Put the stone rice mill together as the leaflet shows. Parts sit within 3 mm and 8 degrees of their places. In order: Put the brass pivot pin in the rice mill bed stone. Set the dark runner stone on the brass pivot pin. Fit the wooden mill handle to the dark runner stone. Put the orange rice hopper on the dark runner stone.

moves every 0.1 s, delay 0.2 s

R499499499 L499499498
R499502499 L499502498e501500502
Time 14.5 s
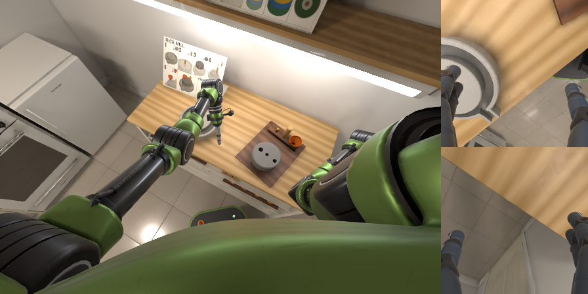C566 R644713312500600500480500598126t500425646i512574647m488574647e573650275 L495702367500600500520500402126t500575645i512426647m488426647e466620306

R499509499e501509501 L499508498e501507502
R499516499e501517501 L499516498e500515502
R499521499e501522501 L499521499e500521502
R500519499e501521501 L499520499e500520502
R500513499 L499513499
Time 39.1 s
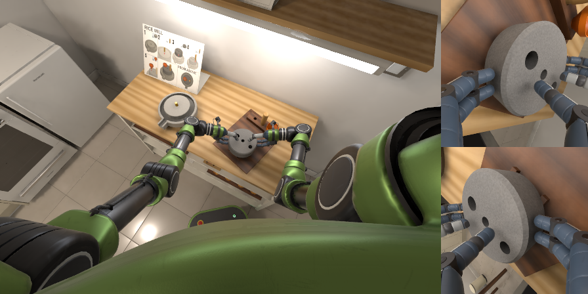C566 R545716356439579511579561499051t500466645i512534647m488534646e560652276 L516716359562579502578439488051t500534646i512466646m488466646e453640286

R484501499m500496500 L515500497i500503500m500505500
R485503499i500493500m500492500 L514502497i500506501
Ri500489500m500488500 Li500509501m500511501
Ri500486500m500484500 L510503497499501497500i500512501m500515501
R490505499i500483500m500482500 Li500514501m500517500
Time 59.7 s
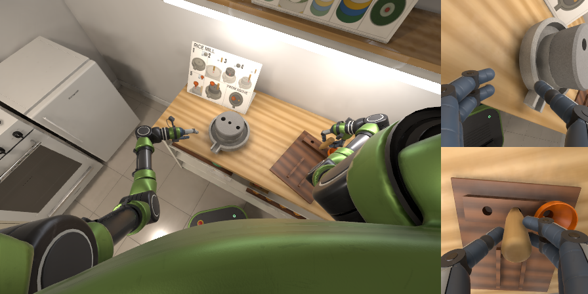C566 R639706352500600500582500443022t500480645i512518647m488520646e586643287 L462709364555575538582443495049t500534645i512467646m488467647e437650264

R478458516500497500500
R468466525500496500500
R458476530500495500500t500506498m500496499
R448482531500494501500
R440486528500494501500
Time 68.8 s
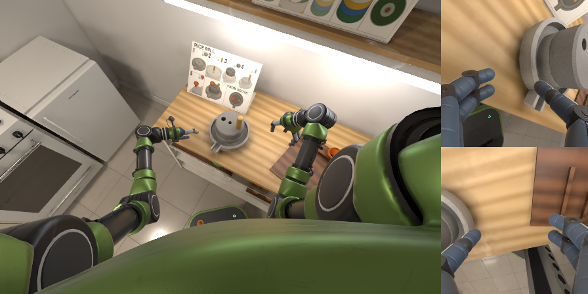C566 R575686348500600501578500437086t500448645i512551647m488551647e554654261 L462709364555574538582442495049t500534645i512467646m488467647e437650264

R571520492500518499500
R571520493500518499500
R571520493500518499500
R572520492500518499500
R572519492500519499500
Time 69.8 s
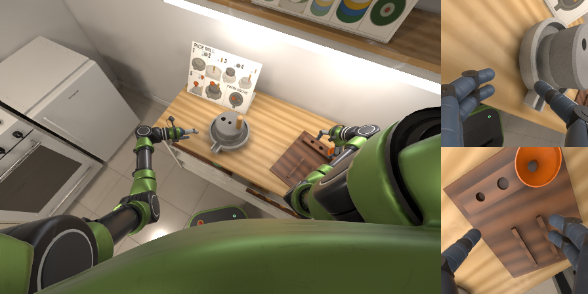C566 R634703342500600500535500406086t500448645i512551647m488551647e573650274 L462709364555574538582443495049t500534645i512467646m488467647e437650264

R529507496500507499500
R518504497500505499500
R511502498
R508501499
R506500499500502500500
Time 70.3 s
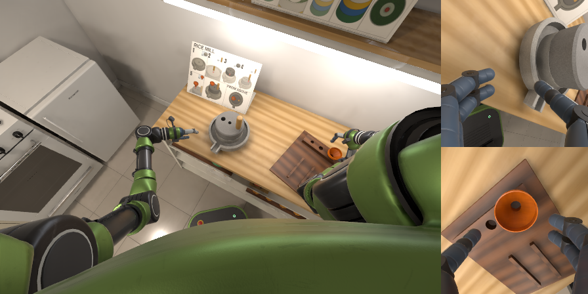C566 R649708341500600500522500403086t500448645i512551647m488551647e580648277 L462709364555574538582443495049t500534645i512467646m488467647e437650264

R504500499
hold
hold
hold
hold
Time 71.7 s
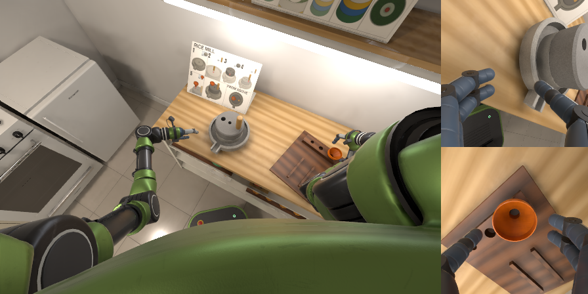C566 R651711341500600500520500402081t500451645i512550647m488549647e582647277 L462709364555574538582443495049t500534645i512467646m488467647e437650264

R499516499t500502500i500499500m500499500
Rt500499500i500499500m500499500
R499504499
hold
Rt500505500i500496500m500496500
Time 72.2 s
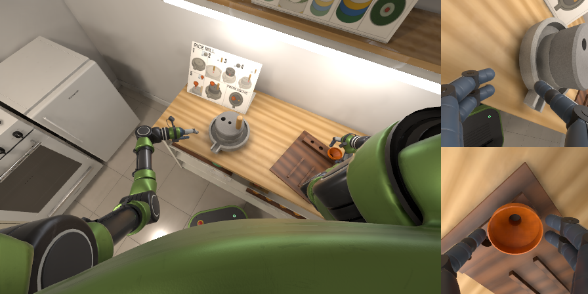C566 R651718341500600500520500402076t500453645i512547647m488546647e582647278 L462709364555574538582443495049t500534645i512467646m488467647e437650264

Ri500495500m500495500
Rt500505500m500495500
Rt500505500i500495500m500495500
Rt500505500i500495500m500495500
Rt500505500i500495500m500495500
Rt500501500i500499500m500499500
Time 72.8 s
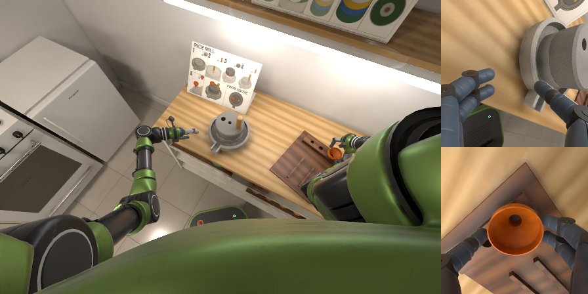C566 R651718341500600500520500402064t500459645i512541647m488540647e582647278 L462709364555574538582443495049t500534645i512467646m488467647e437650264

Rt500504500i500497500m500497500
Rt500506499i500496499m500496499
hold
Rt500506499i500495499m500495499
Rm500495500
Ri500495500
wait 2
R500492499
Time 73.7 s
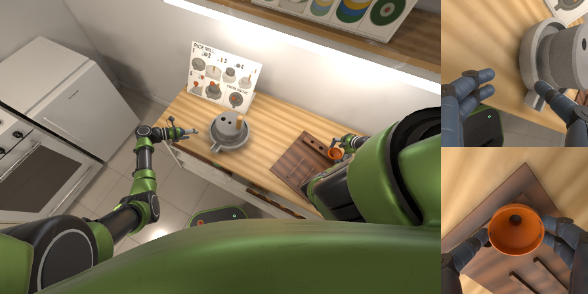C566 R651718341500600500520500402061t500461645i512540647m488539647e582647278 L462709364555574538582443495049t500534645i512467646m488467647e437650264

R499483499
R497470500500499500500
R492460502500498500500
R480456507500494500500
R467457512500490500500
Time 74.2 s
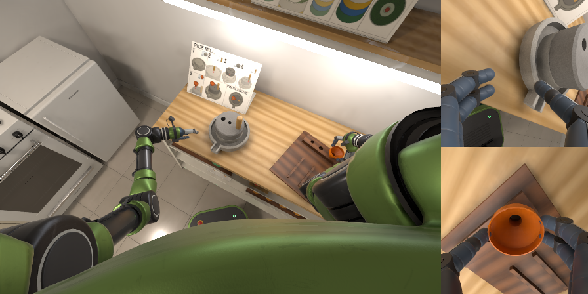C566 R650710341500600500521500402061t500461645i512540647m488539647e581647277 L462709364555575538582443495049t500534645i512467646m488467647e437650264

R453463519500486500500
R443471523500483501500
R436478526500481501500
R433484527500480501500
R432487527500480500500
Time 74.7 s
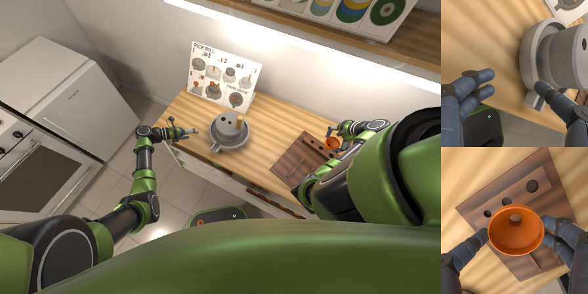C566 R632696349500600500539500408061t500461645i512540647m488539647e573650277 L462709364555575538582443495049t500534645i512467646m488467647e437650264

R431490527500480500500
R431490527500480501500
R431490528500480501500
R431491528500480501500
R431491528500480501500
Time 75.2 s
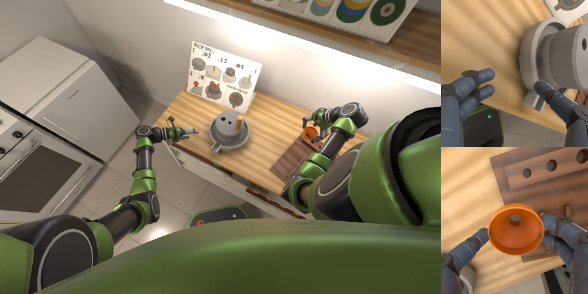C566 R605692361500600500563500422061t500461645i512540647m488539647e566651278 L462709364555575538582443495049t500534645i512467646m488467647e437650264

R431491528500480501500
R431490528501479501500
R431490528501479501500
R431490528500479501500
R431490527500480501500
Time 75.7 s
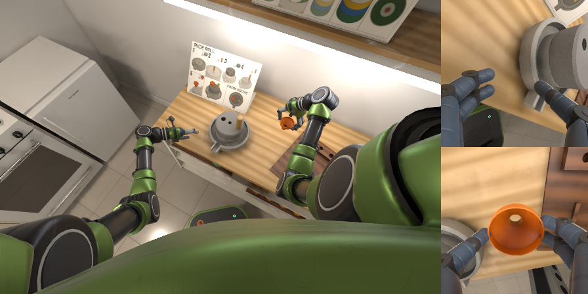C566 R577689372500600500583500444061t500461645i512540647m488539647e562650283 L462709364555575538582443495049t500534645i512467646m488467647e437650264

R431490526500480501500
R430490524501480501500
R429490522501480500500
R428490518500480500500
R427490514500480501500
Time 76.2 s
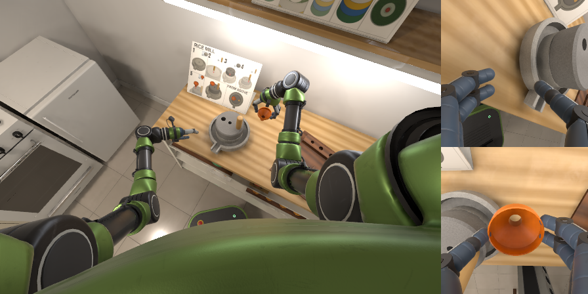C566 R549685383500600500595500469061t500461645i512540647m488539647e556647293 L462709364555575538582443495049t500534645i512467646m488467647e437650263

R426490509500480501500
R427491503500480501500
R430493496500481501500
R436496491500483501500
R448504489501487501500
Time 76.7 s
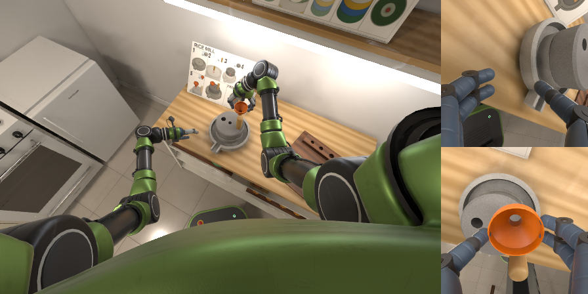C566 R520682387500600499600500496061t500461645i512540647m488539647e547643302 L462709364555574538582443495049t500534645i512467646m488467647e437650263

R462512491501491500500
R477516493500495500500
R489516496
R495510498500499501500
R499506498
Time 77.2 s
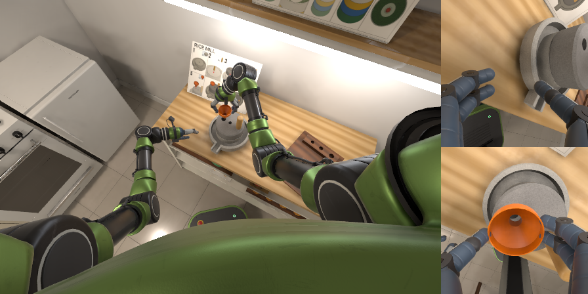C566 R505686384500600500600500509061t500461645i512540647m488539647e542642302 L462709364555574538582442495049t500534645i512467646m488467647e438650263

hold
hold
hold
hold
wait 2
R501499500
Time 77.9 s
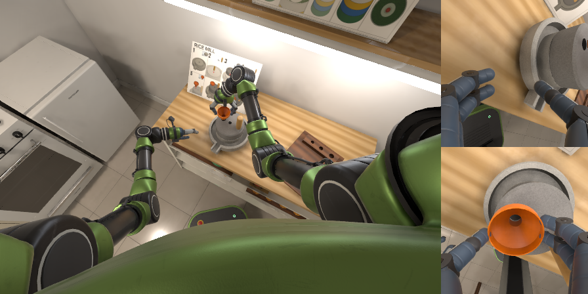C566 R504688384500600500600501510061t500461645i512540647m488539647e542643302 L462709364555574538582442495049t500534645i512467646m488467647e438650263

hold
hold
R501499499
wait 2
R500500498
R499502498500499499500
R499504498500499498500
R499505499
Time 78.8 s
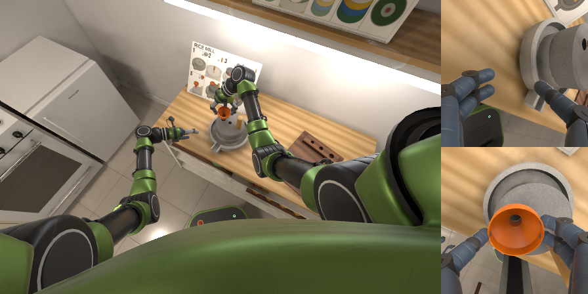C566 R505688384500600500600500510061t500461645i512540647m488539647e542643302 L462709364555574538582442495049t500534645i512467646m488467647e438650263

R500506499
R500506499
R501506499
R501506499
R501506499
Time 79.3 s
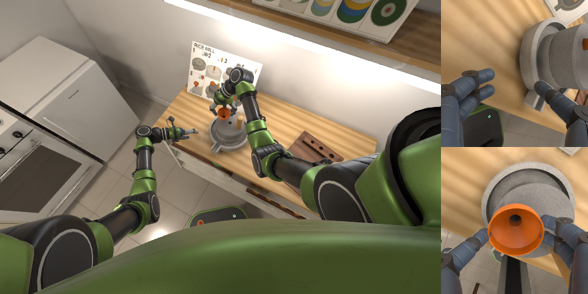C566 R504691384501600500599499511061t500461645i512540647m488539647e542643302 L462709364555574538582442495049t500534645i512467646m488467647e438650263

R500506499
R500506499
R500506499
R500506498
R500506498
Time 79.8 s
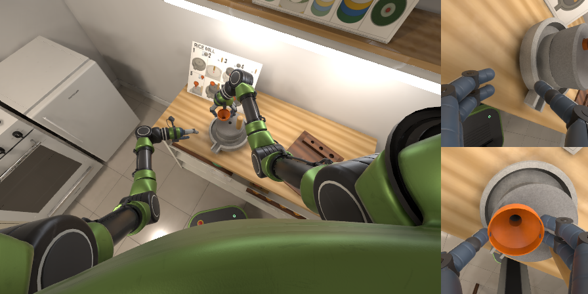C566 R504693384501600499599499510061t500461645i512540647m488539647e542643302 L462709364555574538582442495049t500534645i512467646m488467647e438650263

hold
R500502499
hold
hold
R501500499t500504500i500496500m500496500
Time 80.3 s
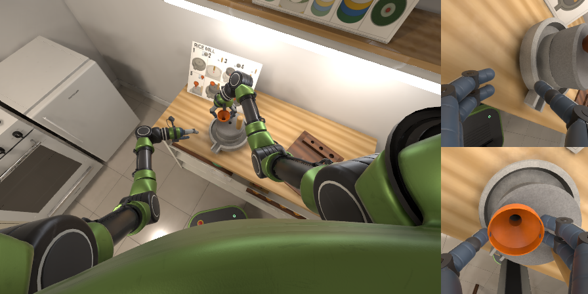C566 R504695384501600500599499511061t500461645i512540647m488539647e542643302 L462709364555574538582442495049t500534645i512467646m488467647e438650263

Rt500501500i500499500m500499500
Rt500499500i500501500m500501500
Rt500498500i500502500m500502500
Rt500497500i500504500m500504500
Rt500496500i500505500m500505500
Rt500494500i500505500m500505500
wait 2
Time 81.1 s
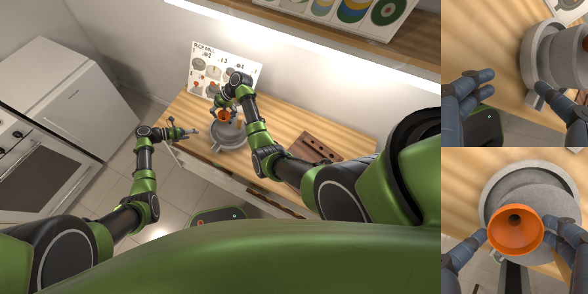C566 R504695384501600500599499511070t500457645i512544647m488544647e542643302 L462709364555574538582442495049t500534645i512467646m488467647e437650263

hold
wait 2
R500493499
R500486499t500496500i500504500m500504500
R498475498t500493500i500507500m500507500
R494467496
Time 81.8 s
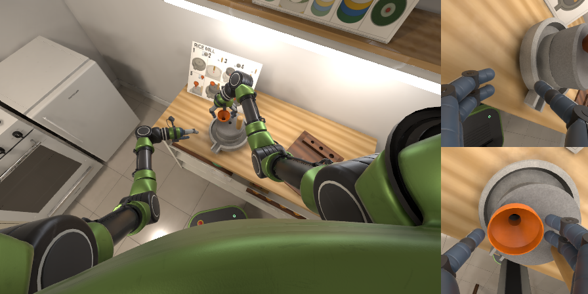C566 R504694384501600500599499510076t500453645i512546647m488546647e542643302 L462709364555574538582442495049t500534645i512467646m488467647e438650263

R485459493
R476454490
R469454487
R466457485
R467463485
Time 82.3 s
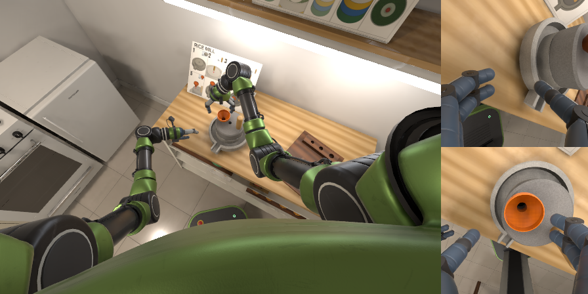C566 R498678381501600500599499510089t500446645i512553647m488552647e539642302 L462709364555574538582442495049t500534645i512467646m488467647e437650263

R471469487
R478477491
R484484493
R491491496
R496495497
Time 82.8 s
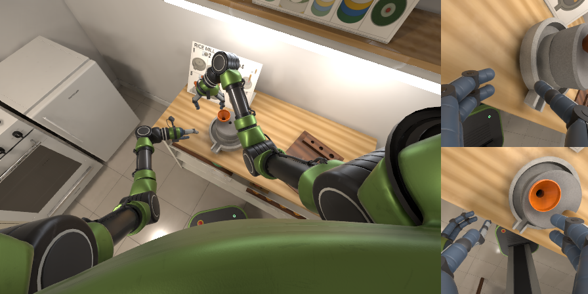C566 R487666377502600500599499510089t500446645i512553647m488552647e534640304 L462709364555574538582442495049t500534645i512467646m488467647e438650263

hold
hold
hold
hold
hold
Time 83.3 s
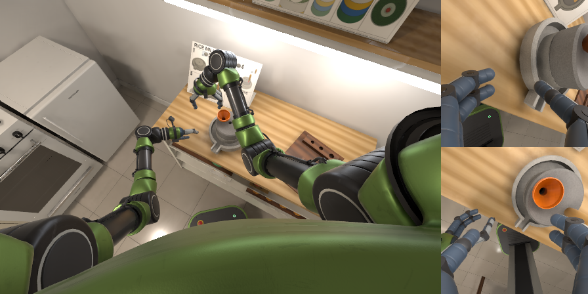C566 R486665377501600500599499511089t500446645i512553647m488552647e534640304 L462709364555574538582442495049t500534645i512467646m488467647e438650263

hold
hold
hold
hold
hold
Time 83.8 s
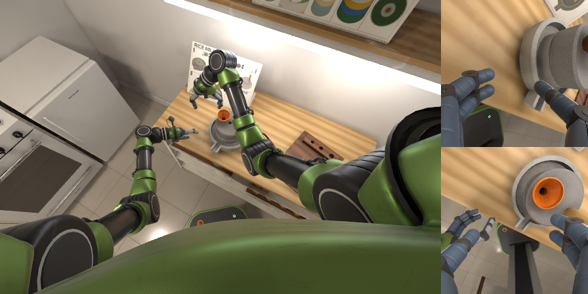C566 R486665377501600500599499510089t500446645i512553647m488552647e534640304 L462709364555574538582442495049t500534645i512467646m488467647e438650263

done
